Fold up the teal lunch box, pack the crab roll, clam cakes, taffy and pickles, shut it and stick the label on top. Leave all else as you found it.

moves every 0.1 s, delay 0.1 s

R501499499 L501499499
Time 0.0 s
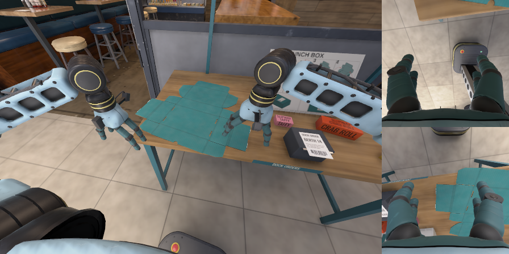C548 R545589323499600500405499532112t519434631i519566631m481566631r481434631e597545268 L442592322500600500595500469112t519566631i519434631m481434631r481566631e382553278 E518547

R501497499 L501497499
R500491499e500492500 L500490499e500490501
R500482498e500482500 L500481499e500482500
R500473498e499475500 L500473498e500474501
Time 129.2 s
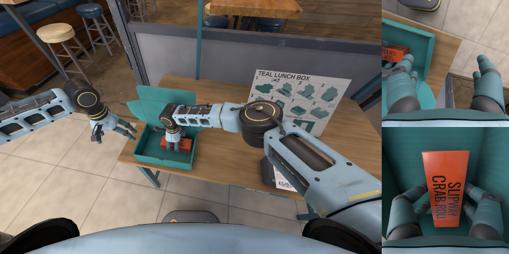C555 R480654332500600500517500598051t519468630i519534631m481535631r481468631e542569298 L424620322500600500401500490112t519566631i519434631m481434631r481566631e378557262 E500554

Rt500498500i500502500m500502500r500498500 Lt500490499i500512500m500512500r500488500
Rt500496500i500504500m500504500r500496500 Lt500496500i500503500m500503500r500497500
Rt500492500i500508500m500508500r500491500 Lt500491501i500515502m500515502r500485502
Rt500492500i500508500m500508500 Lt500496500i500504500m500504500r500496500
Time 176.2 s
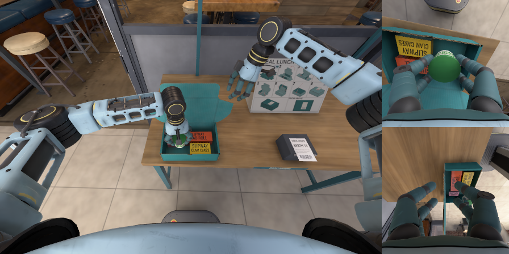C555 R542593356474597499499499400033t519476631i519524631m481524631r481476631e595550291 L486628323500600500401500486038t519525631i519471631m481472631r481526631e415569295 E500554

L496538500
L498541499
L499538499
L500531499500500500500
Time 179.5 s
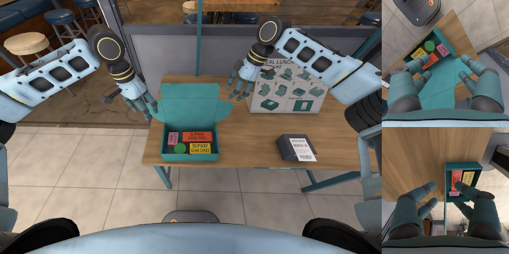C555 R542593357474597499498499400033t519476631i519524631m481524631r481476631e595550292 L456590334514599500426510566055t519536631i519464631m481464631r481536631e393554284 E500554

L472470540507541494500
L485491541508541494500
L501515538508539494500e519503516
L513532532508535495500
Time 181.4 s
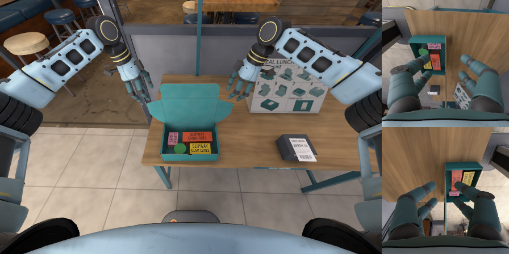C555 R542593357474597499498499400033t519476631i519524631m481524631r481476631e595550291 L453593357526597499500501600055t519536631i519465631m481464631r481536631e403555291 E500554

R493527498 L508528497500498500500
R490537498t500505500i500494500r500506500 L511537497500498500500t500495500i500505500m500505500r500495500
R490538499t500505500i500494500m500495500r500506500 L511538497t500494500i500505500m500505500r500495500
R491532498t500505500i500494500m500495500r500506500 L509531498t500494500i500506500m500505500r500495500
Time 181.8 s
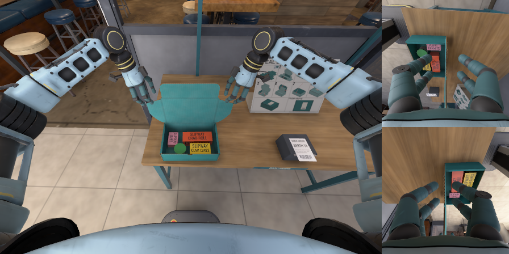C555 R540600357474597499498499400023t519481631i519519631m481520631r481481631e595554292 L455600357526597499498502600046t519531631i519469632m481468631r481532631e403558291 E500554

R494523498t500505500i500494500m500495500r500506500 L506523498t500494500i500506500m500505500r500495500
R496513498t500505500i500494500m500495500r500506500 L503513498t500494500i500506500m500505500r500495500
Rt500505500i500494500m500495500r500506500 Lt500494500i500506500m500505500r500495500
Rt500505500i500494500m500495500r500506500 Lt500494500i500506500m500505500r500495500
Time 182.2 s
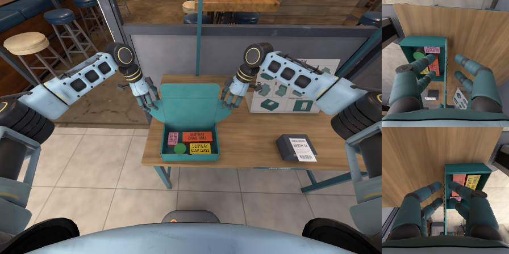C555 R538610356474597499498499400010t519487631i519513631m481515631r481488631e594558292 L458609356526597499498502600033t519524631i519475632m481474631r481526631e404562291 E500554

Rt500505500i500494500m500495500r500506500 L500499499t500494500i500506500m500505500r500495500
Rt500505500i500495500m500495500r500503500 Lt500494500i500506500m500505500r500495500
Rt500501500i500499499m500495500r500501499 Lt500494500i500506500m500505500r500495500
Rt500502499i500496498m500499499r500504498 Lt500494500i500506500m500505500r500495500
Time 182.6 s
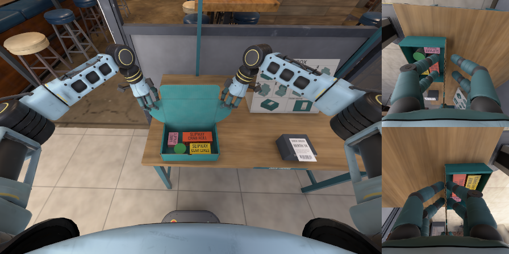C555 R537610356474597499498499400000t519492631i519508632m481510631r481492632e593558292 L458610356526597499498501600018t519516632i519482632m481479631r481521631e404562291 E500554

Rt500507496i500488494m500491495r500513494 Lt500494500i500506500m500505500r500495500
Rt500513494i500480490m500483491r500520490 Lt500494500i500506500m500505500r500495500
Rt500515492i500476486m500479488r500524486 Lt500494500i500506500m500505500r500495500
Rr500523487 Lt500495500i500506500m500505500r500495500
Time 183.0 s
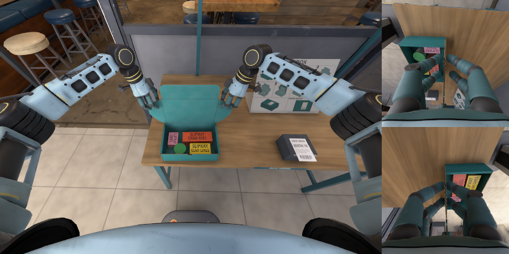C555 R537610356474597499498499400000t519493631i519507631m481508631r481494631e594558292 L458610356526597499498501600004t519509632i519488632m481485631r481515631e404562291 E500554

R501498498500499500500 Lt500499499i500502499m500505500r500495500
Lm500505500r500495500
Ri500477487 Lm500503500r500495500
Lm500500499r500495500
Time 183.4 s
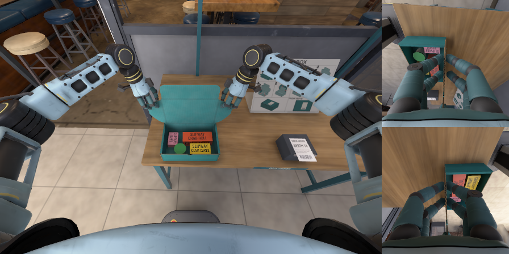C555 R538610356474597499499499400000t519494630i519507631m481508630r481495631e594558292 L458610356526597499498501600001t519508632i519490632m481490632r481509631e404562291 E500554

R500499498501502500500 L500499497500498500500t500495498i500507497m500506497r500496498
R499499493502512500500e509498494 L501499492502488500500t500490495i500515493m500515493r500488493
R499499486504524500500e518495489 L501500486504476500500t500485492i500522488m500522488r500481488
R497499480505536501500 L503500480505463500500t500485492i500522488m500522488r500480488e476500482
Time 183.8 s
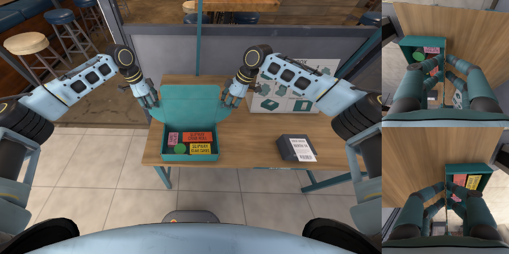C556 R538610356474597501495499400000t519493630i519507631m481508630r481495631e595558291 L458610355526597501494501600000t519507631i519492631m481491631r481506631e403562290 E500554

R495500475506545502500 L505500476505455499500
R491500474507551504500 L508501474506449497500m500521489r500482490
R488502473508554505500 L511502474508446495500
R485504473510555507500 L514505473510445493500
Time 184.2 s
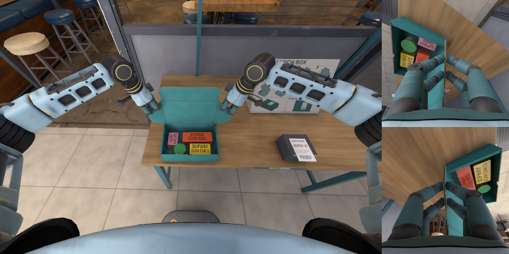C555 R536611349478596519449506414000t519493630i519506631m481508630r481495631e603556285 L459611349521596519448495585000t519506631i519493630m481492630r481506630e394563284 E500554

R483506473512555509500 L517507473512445491500
R482507474515553511500 L518508474514447489500
R481509475517550513500 L518510475517450488500
R483512475520541513500 L515514476519458488500
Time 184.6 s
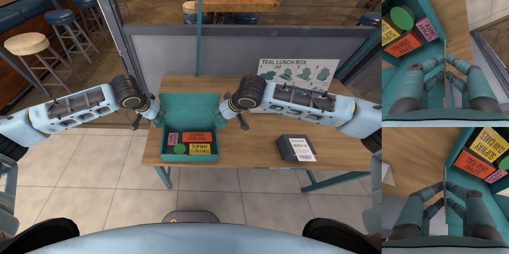C555 R532613341491590542407508464000t519493630i519506631m481508630r481494631e605559284 L464612341509590542407493536000t519506630i519493630m481493630r481506630e392566281 E500554

R486515475522532512500 L512517476522468489500
R489519475526522510500 L509521475525478490500e506526494
R492523474528514508500 L506525475528486493500
R495527475531507506500 L503529475530493495500i500520489r500480488
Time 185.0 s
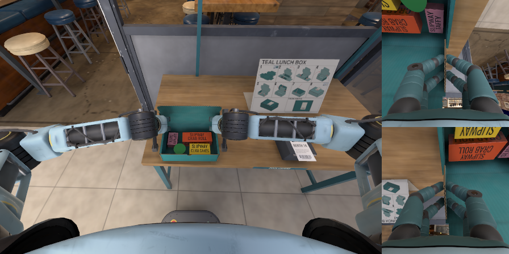C555 R528618334502577564400498506000t519493630i519506631m481508630r481494631e601567285 L468617334498576564400502494000t519506630i519493630m481493630r481506630e395575280 E500554

R497531476532503503500e489535493 L502532476531497498500
R497532478531500501500 L501533479530500499500
R497531481528499501500 L501532482528501500500
R498527485524499500500 L501528486524501500500
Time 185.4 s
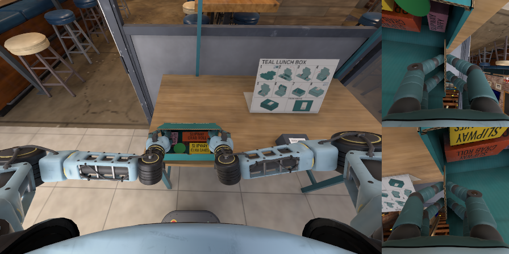C555 R527627327504550587401490510000t519493630i519506631m481508630r481494631e598579283 L468627327495550587401510489000t519506630i519493630m481493630r481506630e396585275 E500554

R498521489519499500500 L501522490519501500500
R498513493512500500500 L501514493512500501500
L501507496506500501500
R499502498503500499500
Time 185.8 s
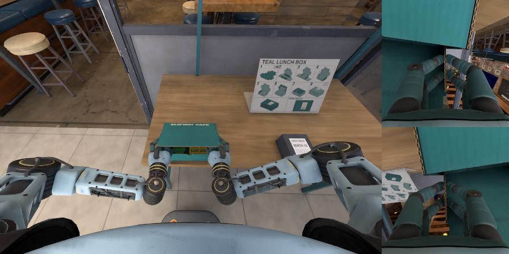C555 R527634323503528596401487507000t519493630i519506631m481508630r481494631e594587280 L468634323496528596401513492000t519506630i519493630m481493630r481507630e399592271 E500554

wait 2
Lm500518490
Lt500493497i500511495m500510496r500489495
Lt500501500i500501500m500501500r500500501
Lt500502500i500498500m500498500r500502500
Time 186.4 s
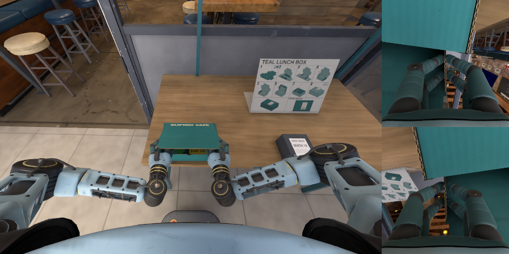C555 R527635323503526596401487507000t519493630i519506631m481508630r481494631e593588280 L469635323496526596401513492000t519507631i519493631m481493631r481508631e400592271 E500554

Lt500504500i500496500m500496500r500504500
Lt500510500i500489500m500489500r500510499
Lt500524499i500478500m500477500r500524498
Lt500532498i500475500m500474500r500527499
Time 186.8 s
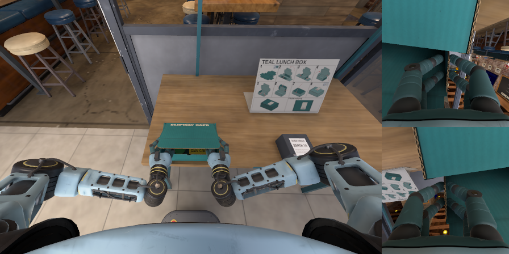C555 R527635323503526596401487507000t519493630i519506631m481508630r481494631e593588280 L469635323496526596401512493014t519516631i519486631m481486631r481515631e400592272 E500554

Lt500529497r500519500
Lt500509500i500489500m500489500
Lt500497501r500502500
Lt500492502
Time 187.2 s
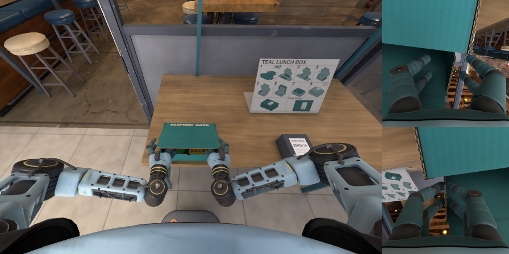C555 R527635323503526596401487507000t519493630i519506631m481508630r481494631e593588280 L469635323496526596401512493063t519544630i519465631m481464631r481537631e400593272 E500554

hold
L499499496500502502500
L497497489500504506500
L497495481500505508500
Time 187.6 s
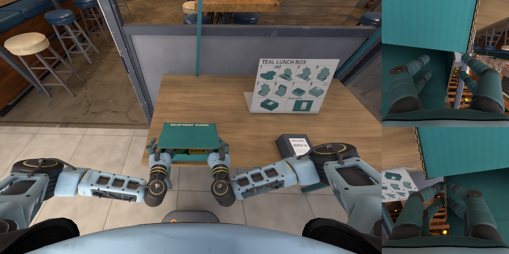C555 R527635323503526596401488507000t519493630i519506631m481508630r481494631e593588280 L469635322497526596401511494058t519537631i519463631m481463631r481537631e400592272 E500554

L497492475e495497497
L493491473500502504500
L486491475
L471493484499501502500
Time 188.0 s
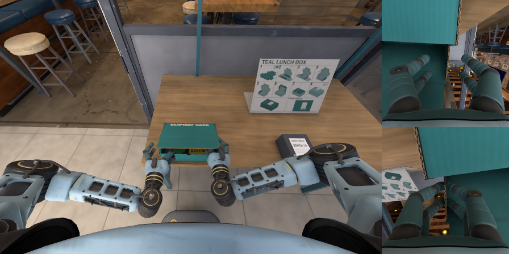C555 R527635323503526596401488507000t519493630i519506631m481508630r481494631e593588280 L467632314499526596400504498058t519537631i519463631m481463631r481537631e397591270 E500554

L455495498497501504500
L447495516492504511500
L448496534485508520500
L459492542480512527500
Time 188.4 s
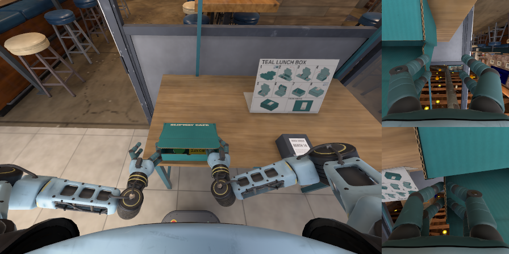C555 R527635323504526596401488507000t519493630i519506631m481508630r481494631e593588281 L453631315500532595400495501058t519537631i519463631m481463631r481537631e386582264 E500554

L473488539477516529500
L486483530476519528500e489460498
L496481522476522527500e494466504
L502480515475523527500e499472511
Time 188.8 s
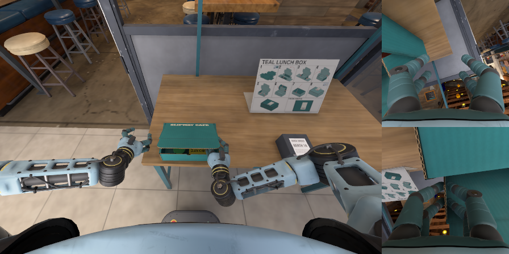C555 R527635323504526596401488507000t519493630i519506631m481508630r481494631e593588281 L443628328501556583410466525058t519537631i519463631m481463631r481537631e378566259 E500554

L506481511475524527500
L507484507479520522500
L505490503487513513500
hold
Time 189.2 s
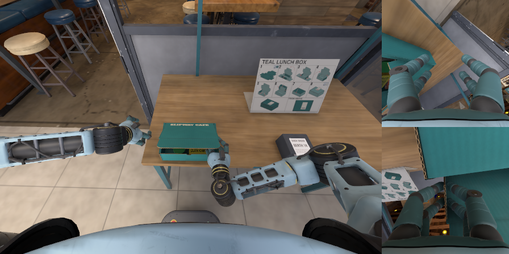C555 R527635323504526596401488507000t519493630i519506631m481508630r481494631e593588280 L445622332501576565432453557058t519537631i519463631m481463631r481537631e378557264 E500554

hold
Rt500513494i500478488r500523486
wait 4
L501501499
hold
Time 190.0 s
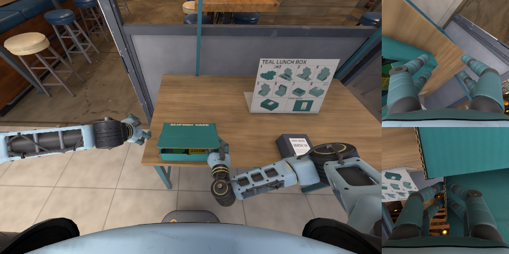C555 R527635323504526596401488507000t518493630i519506631m481508630r481494631e593588280 L445621332501578562435453560058t519537631i519463631m481463631r481537631e379556265 E500554

hold
hold
L506485498497504503500t500506500i500494500m500494500r500506501
L513471498494508505500t500518500i500482500m500482500r500518501
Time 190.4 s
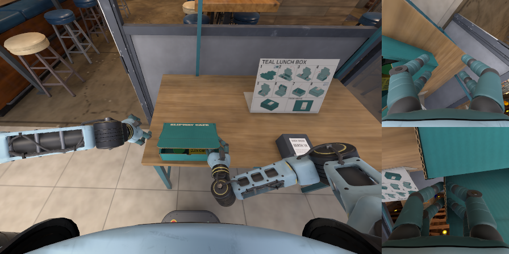C555 R527635323504526596401488507000t518493630i519506631m481508630r481494631e593588280 L445622332501578562435453560058t519537631i519463631m481463631r481537631e379556266 E500554

L519460497491510507500t500528500i500472500m500472500r500529500
L522456497490512508500
L525455497490513508500
L529457497489514509500
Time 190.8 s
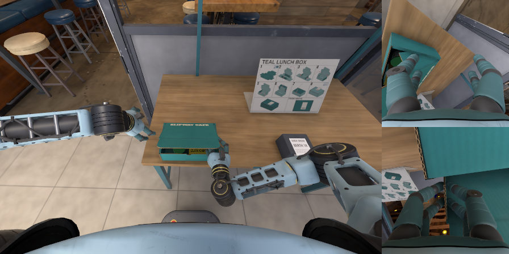C555 R527635323504526596401488507000t518493630i519506631m481508630r481494631e593588280 L450611331501583555445455570107t519563632i519440632m481440632r481561632e381551270 E500554

L535464495489514508500e527475532
L541472494488515508500i500499500
L546483494489515507500
L549492494489515506500
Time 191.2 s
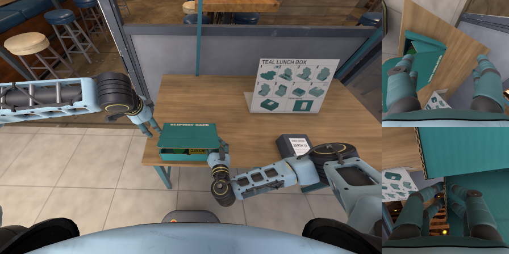C555 R527635323504526596401488507000t518493630i519506631m481508630r481494631e593588280 L462598330501590543462460584112t519566631i519434631m481434631r481566631e389543280 E500554

L550501494490515506500
L549508493489515505500
L547515493489516505500
L544520494489515504500e541506522
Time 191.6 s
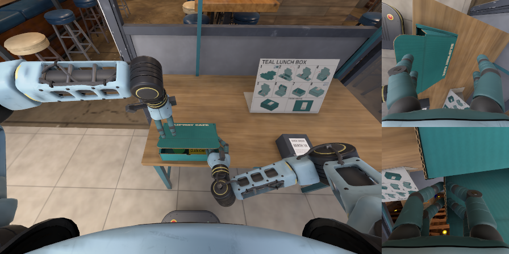C555 R527635323504526596401488507000t518493630i519506631m481508630r481495631e593588280 L478597328500595531481470593112t519566631i519434631m481434631r481566631e404540292 E500554

L537522495491514503500e537506517
L529521496493511502500e528508512
L518515497496507501500
L508507497498504500500
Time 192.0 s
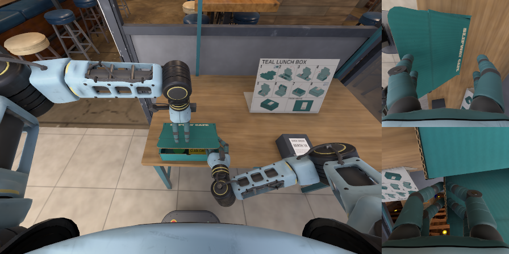C555 R527635323504526596401488507000t518493630i519506631m481508630r481495631e593588280 L492605326499598519498481598112t519566631i519434631m481434631r481566631e418542298 E500554

L502502498
hold
hold
hold
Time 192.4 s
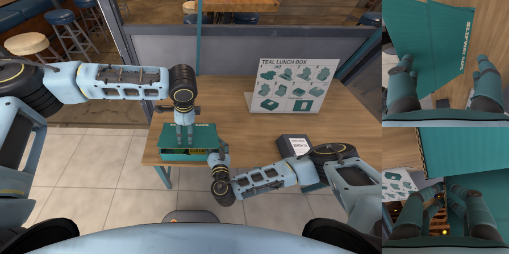C555 R527635323504526596401488507000t518493630i519506631m481508630r481495631e593588280 L494607325500598517502483598112t519566631i519434631m481434631r481566631e420543299 E500554

hold
L499499499
L498499500
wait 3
Rt500510495i500484492m500483491r500518490 L500502497
Rt500503499i500494498m500494498r500506498 L499504495
